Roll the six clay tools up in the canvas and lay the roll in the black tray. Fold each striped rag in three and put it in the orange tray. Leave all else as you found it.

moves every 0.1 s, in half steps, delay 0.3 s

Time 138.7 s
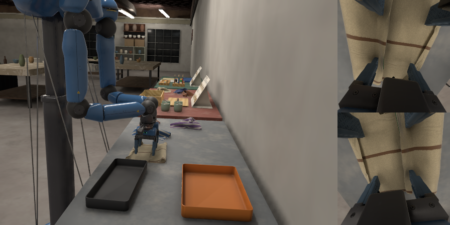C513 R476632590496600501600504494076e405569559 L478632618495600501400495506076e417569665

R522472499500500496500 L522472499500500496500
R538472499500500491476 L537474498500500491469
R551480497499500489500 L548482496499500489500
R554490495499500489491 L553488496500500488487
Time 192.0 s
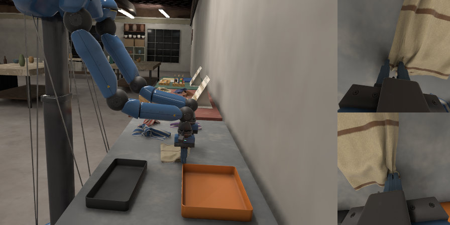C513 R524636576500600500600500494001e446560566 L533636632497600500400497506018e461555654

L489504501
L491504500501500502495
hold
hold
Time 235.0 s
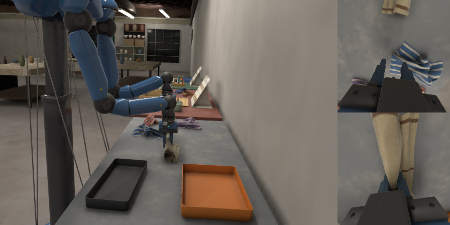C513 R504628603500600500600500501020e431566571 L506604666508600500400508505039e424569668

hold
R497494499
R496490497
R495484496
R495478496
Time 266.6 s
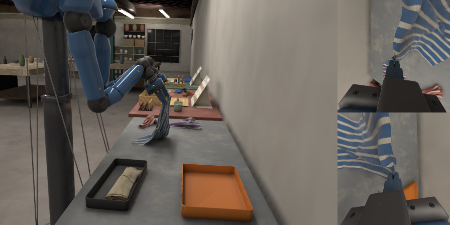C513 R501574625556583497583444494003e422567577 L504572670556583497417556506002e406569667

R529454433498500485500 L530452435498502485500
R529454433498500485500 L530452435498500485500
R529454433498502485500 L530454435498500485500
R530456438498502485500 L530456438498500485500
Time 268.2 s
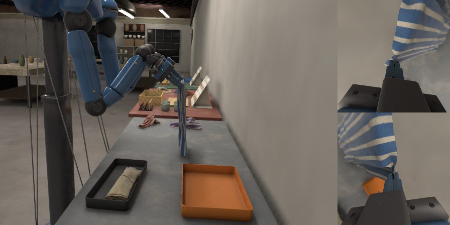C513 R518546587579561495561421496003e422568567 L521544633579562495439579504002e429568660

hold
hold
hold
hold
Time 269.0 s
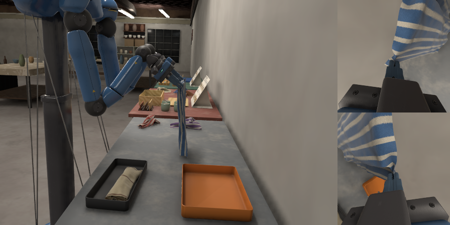C513 R518546587579561495561421496003e422568567 L521544632579562495439579504002e429568660

hold
hold
hold
hold
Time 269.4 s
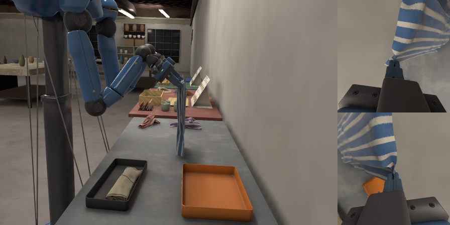C513 R519546587579561495561421496003e422568567 L521544632579562495439579504002e429568660

hold
hold
hold
hold
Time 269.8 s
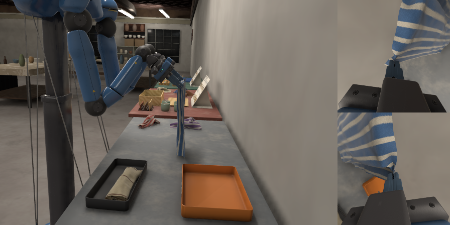C513 R519546587579561495561421496003e422568567 L521544632579562495439579504002e429568660

hold
hold
hold
hold
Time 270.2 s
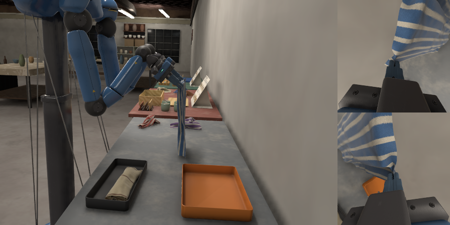C513 R519546587579561495561421496003e422568567 L521544632579562495439579504002e429568660

hold
hold
hold
hold
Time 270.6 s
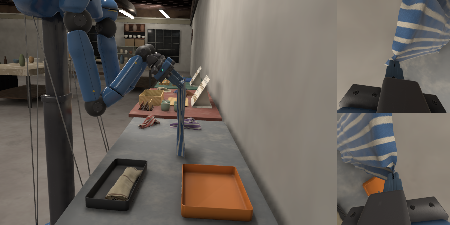C513 R519546587579561495561421496003e422568567 L521544632579562495439579504002e429568660

hold
hold
hold
hold
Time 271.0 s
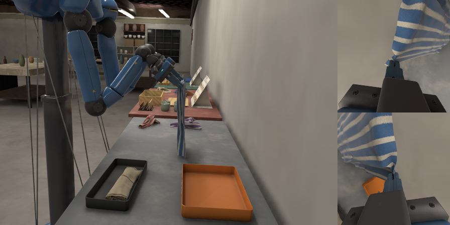C513 R519546587579561495561421496003e422568567 L521544632579562495439579504002e429568660

hold
R504494491501500497500 L502494492501500497500
R509488479500500496500 L508488482500500496500
R512484468499500494500 L515480473499500494500
R517480461500500491500 L517476465500500491500
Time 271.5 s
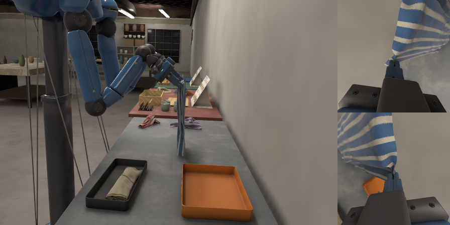C513 R519546587579561495561421496003e422568567 L521544632579562495439579504002e429568660

R521476454500500491500 L521472459499500489500
R521474452500500491500 L521470459499500489500
R520474453499500489500 L521470459499500489500
R520474453499500489500 L521470459500500488500
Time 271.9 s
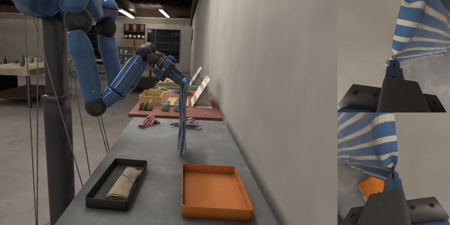C513 R521543581582558495557418497003e422568566 L524540627581558495442582503002e432567657

R520474453500500488500 L521470459500500488500
R520474453500500488500 L521470459499500489500
R520474453499500489500 L519472460499500489500
R519476455500500491500 L518474463500500491500
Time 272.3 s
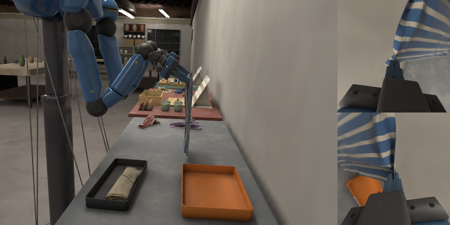C513 R526537570586551495551414497003e425568564 L529533618586551495449586503002e437565651

R515480462500500491500 L515476469500500491500
R510484469499502494500 L512480475
R508486477498502496500 L508486482500500496500
R506490485498500496500 L506490490500500496500
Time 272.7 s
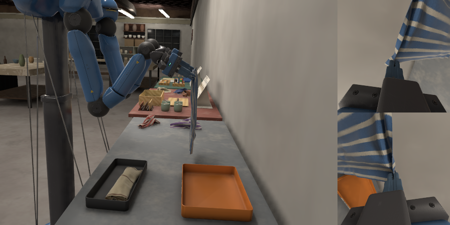C513 R531532560589545495544410497003e427567561 L533527608589545495456590503002e441562645

R502496492 L503494496
hold
hold
hold
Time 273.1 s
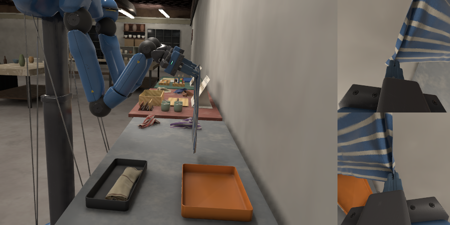C513 R533529555591541495541409498003e429567560 L536524604591541495459591502002e443561642

hold
hold
hold
L499498503
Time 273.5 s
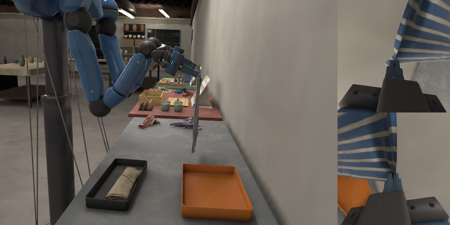C513 R533529554591541495541409498003e429567560 L536524604591541495460591502002e443560642

hold
hold
L500500500
hold
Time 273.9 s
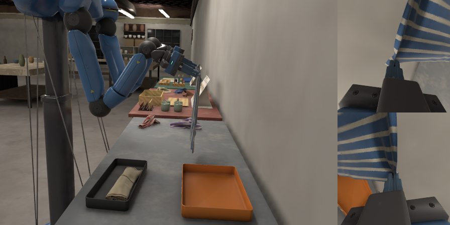C513 R533529555591541495541409498003e429567560 L536524604591541495459591502002e443561642

B500499500
B500494500
B500486500
B500477500
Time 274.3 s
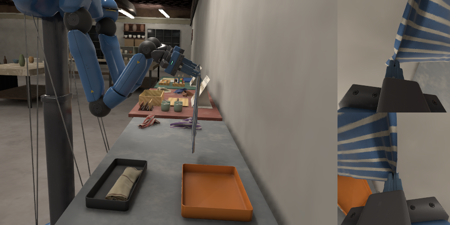C513 R533529555591541495541409498003e429567560 L536524604591541495459591502002e443561642

B500469500
B500462500
R500500491 B500456499
B501452499
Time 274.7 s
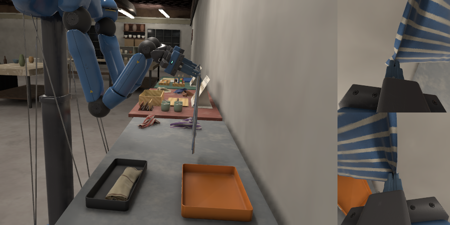C513 R533529550591541495541409499003e428567554 L535524600591541494459591502002e443561636

B501449500
B500447500
B500446500
B501446500
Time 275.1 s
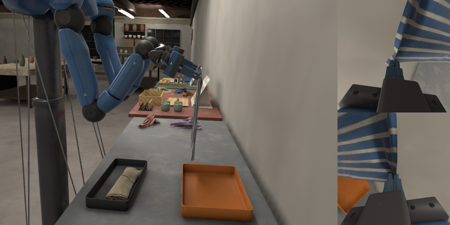C513 R531529530591541495541409498003e427567535 L534524579591541494459591503002e442561617

B501448500
B500452500
B500457500
B500462500
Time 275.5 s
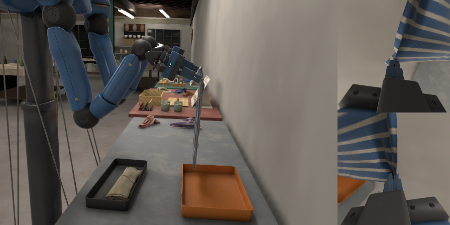C513 R530529506591541495541409498003e426567511 L533524555591541494459591503002e441561593

B500469499
B500477499
B500485500
B500493500
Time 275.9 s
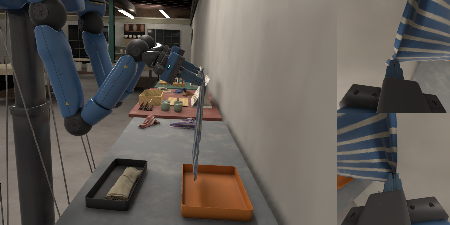C513 R529529485591541495541409498003e425567491 L532524534591541495459591503002e439561573

hold
hold
hold
hold
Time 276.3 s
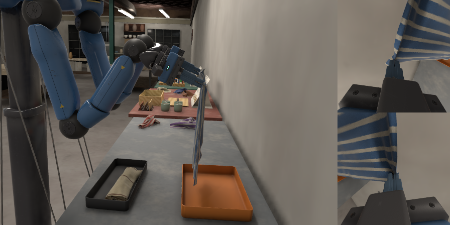C513 R529529477591541495541409498003e425567483 L531524527591541495459591503002e439561566

hold
B500500500
hold
hold
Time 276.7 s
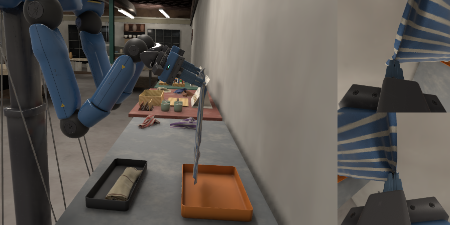C513 R529529479591541494541409498003e425567484 L532524528591541494459591502002e439561566

hold
hold
hold
hold
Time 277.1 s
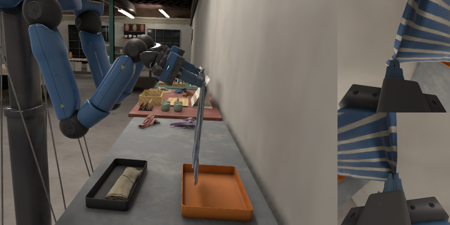C513 R529529478591541495541409498003e425567484 L532524528591541494459591503002e439561566

hold
hold
hold
hold
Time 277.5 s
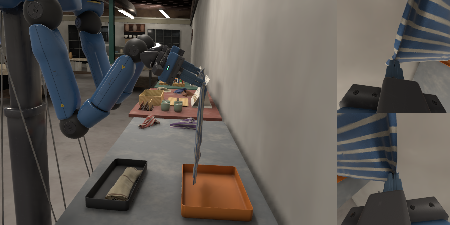C513 R529529478591541495541409498003e425567484 L532524528591541494459591503002e439561566

hold
hold
hold
hold
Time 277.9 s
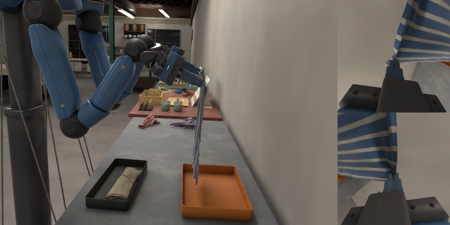C513 R529529478591541495541409498003e425567484 L532524528591541494459591503002e439561566

hold
hold
hold
hold
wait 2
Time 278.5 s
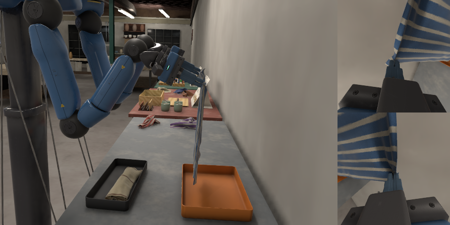C513 R529529478591541495541409498003e425567484 L532524528591541494459591503002e439561566

hold
R500508500e500508500 L500508500e500508500
R500524500e500524500 L500524500e500524500
R500538500e498538501 L500538500e498538501
R500548500e493542499 L500548500e496544505
R500548500e493542499 L500548500e496544505
R498542501e497542499 L498542501e498542501
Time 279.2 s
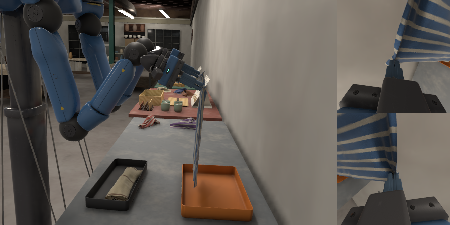C513 R529533478591541495541409498003e424569484 L531528528591541494459591503002e439563566

R498538501e502540499 L498538501e502540499
R500532500e509538500 L500530500e504538495
R500516500e511526499 L500516500e508524493
hold
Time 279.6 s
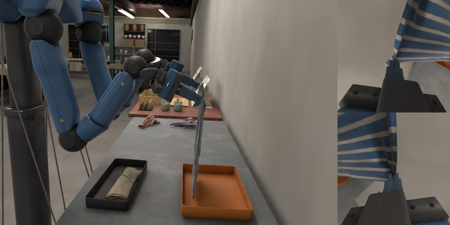C513 R529543479591541495541409498003e423579484 L531538528591541494459591503002e438573567

hold
hold
hold
hold
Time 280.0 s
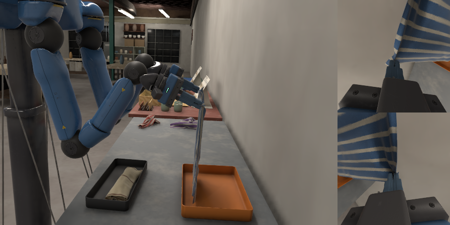C513 R529546479591541495541409498003e425584484 L532541528591541494459591503002e439578566

hold
R493504499501500502500 L492504502501500502500
R487510501500500504500 L487508505500500504500
R495516503499500507500 L495514503499498507500
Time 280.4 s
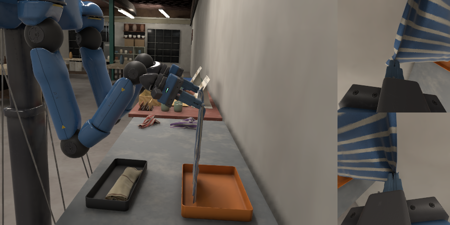C513 R529546479591541495541409498003e425584484 L531541528591541494459591503002e439578566

R508520502500500509500 L508520502500498509500
R525522500502500508500 L526522502499500507500
R537520498501500506500 L538520499499500507500
R542520497499500507500 L540520498501500506500
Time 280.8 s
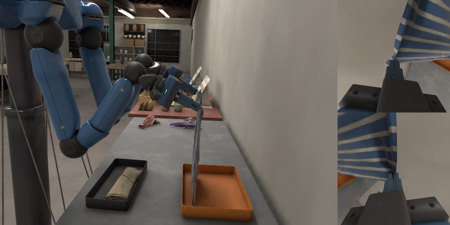C513 R527549479589544495544410498003e424585484 L530544528589544495456590502002e439578566

R537520498499500507500 L537520498501500506500
R533524498499500507500 L533524498499500507500
R530526497501500506500 L530526500499500507500
R529528498502502508500 L529528498501500506500
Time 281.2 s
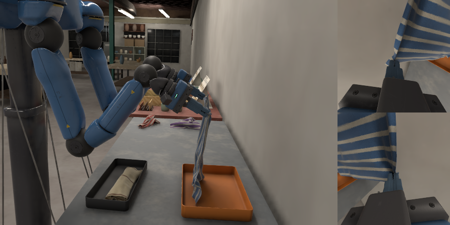C513 R536554479587549495549413498003e429583484 L538549528587549495451587503002e442577566

R529530498500502509500 L530530497502500508500
R531530499499500507500 L531532499500500509500
R531532499499500507500 L531530499499500507500
R529530498500500509500 L530530500499500507500
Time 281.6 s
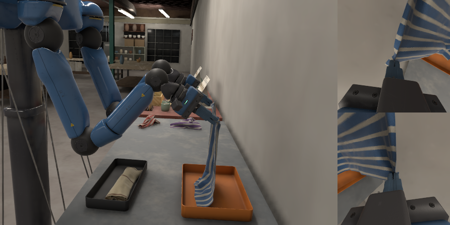C513 R543560478584555495554416497003e434582484 L545555528584554496446584503002e446575566

R529530498500500509500 L529530498500500509500
R529530498501500506500 L529530498500500509500
R530530497501500506500 L530528500499500507500
R529528498499500507500 L529528498501500506500
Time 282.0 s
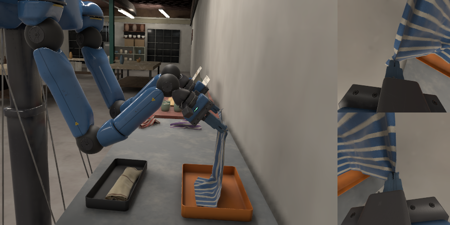C513 R550567478580560495560420497003e438580483 L553562527580559495441580503002e450573566

R527526499499500507500 L527526499501500506500
R522524499501500506500 L522524499501500506500
R517518498500500504500 L518520499500500504500
R512512498499500503500 L513512499499500503500
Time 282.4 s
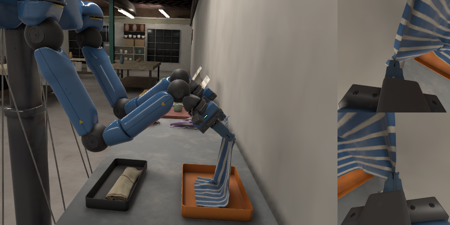C513 R556574477577564495564423497003e442578483 L559568527577564496436577504002e454571565

R509508500499500503500 L507508501499500503500
R504504500 L503504501
hold
hold
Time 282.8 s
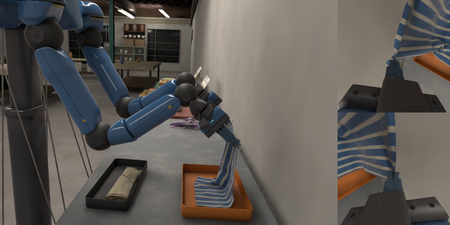C513 R560578477574567496567425497003e446576483 L563572527575566496434575504002e457569565

hold
hold
hold
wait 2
R500498500 L501498506
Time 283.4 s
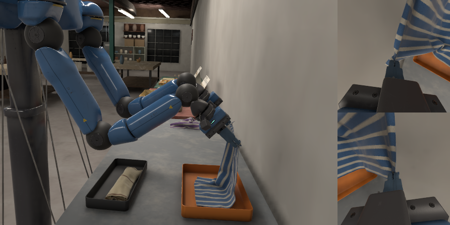C513 R561578477574567496567426497003e446576483 L563573527574567496434575504002e457569565

L501498511
R496504500501500502500 L494504510501500502500
R487512501 L489512509
R481518499 L482518505499500503500
R479520500499500503500 L479518503500500504500
R478520501500500504500 L479520503
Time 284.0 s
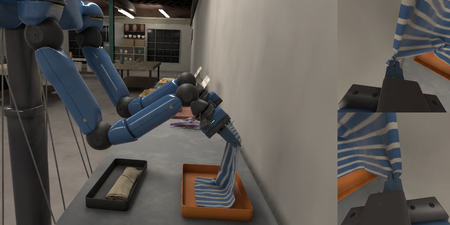C513 R560578477574567496567426496003e446576483 L563573528574567496433574504002e457569566

R478520501 L479520503501500502500
R479522500499502503500 L480520502499500503500
R481518499499502503500 L481518503500500504500
R484516500499500503500 L483516502
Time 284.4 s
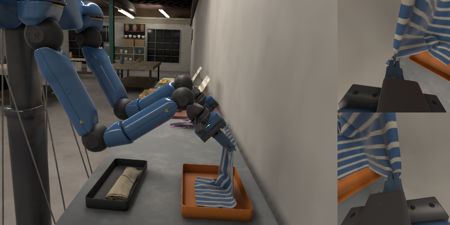C513 R556582478573569496569427496003e442578483 L559578529573569496431573504002e454572567

R486514499 L487512501501498502500
R488510500 L489510501
R493508499501500502500 L492506502
hold
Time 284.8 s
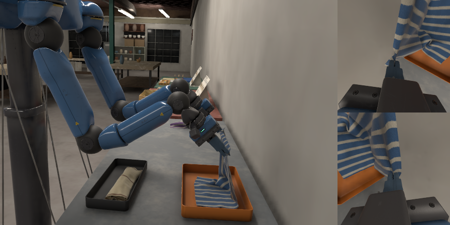C513 R552587478571570496570429496003e438580483 L555582529571570495430571504002e450574569

R499500498
hold
hold
hold
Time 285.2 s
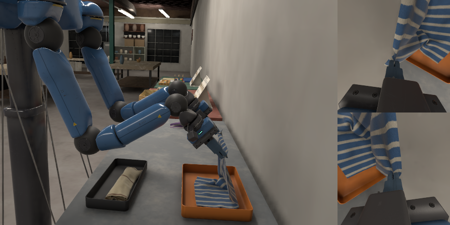C513 R550589478571571497571429496003e436581483 L553583529571570496430571504002e449575569

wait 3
R499490498499502498500 L501490502
R499478498 L501480502499500498500
R502466499498500496500 L501468502500500496500
R502458499499500494500 L501458502502500495500
R502454499499500494500 L501452502501500493500
R502450499499500494500 L501450502499500494500
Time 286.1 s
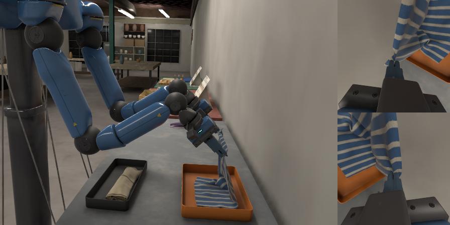C513 R550586478571570496570429496003e437581483 L553581529571570496430571504002e449574569

R497448499500500491500 L498450501499498494500
R493450499500502491500 L494450501501498493500
R486452499500502491500 L485452502500500491500
R479454500500500491500 L479454503500500491500
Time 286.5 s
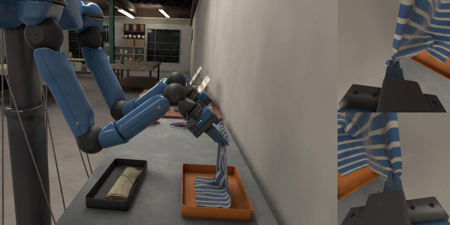C513 R551577478574567496567426497003e439580483 L554572529574567495434575504002e451573568

R475458500498500492500 L474460503500500491500
R475462500498500492500 L474464503500500491500
R478468501501500493500 L479470503501500493500
R482474501499500494500 L483474502502498495500
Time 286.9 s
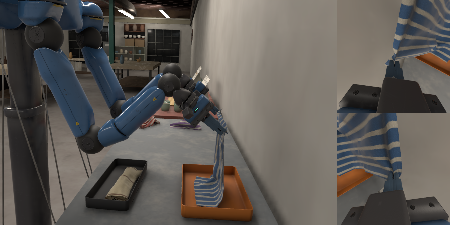C513 R548567478579562496562421496003e439580483 L551561529578562495438579503002e450573566

R487480498 L488480502500498496500
R490486499500502496500 L491488500500500496500
L496494502
R498498501500500500500
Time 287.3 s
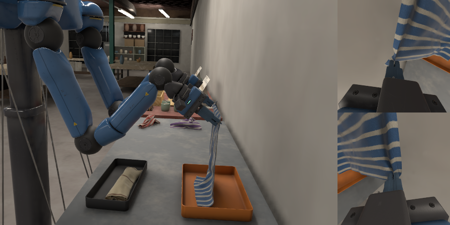C513 R543560478582557496557418497003e436581483 L546554530582557495443582503002e448574566

R500498500
hold
hold
hold
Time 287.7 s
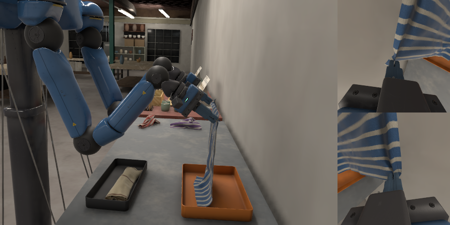C513 R541558478583556495556417497003e436581483 L545553530583556495444583504002e448574566

L498498501
hold
hold
hold
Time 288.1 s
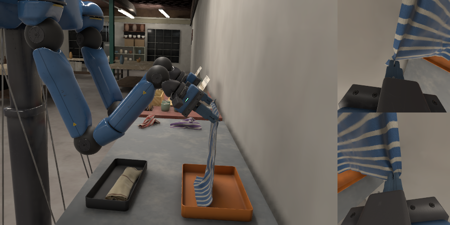C513 R542558478583556496556417497003e436581483 L545553530583556495444583503002e448574566

hold
hold
hold
hold
hold
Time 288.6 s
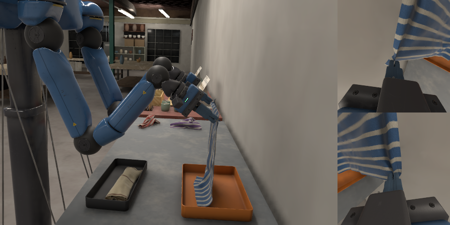C513 R542558478583556496556417497003e436581483 L544553530583556495444583503002e448574566

R505504497 L505504502
R511508499 L512510500499500503500
R516514500499500503500 L516516500500500504500
R522520499498500505500 L522520502500500504500
R524524498499502507500 L524524503500500504500
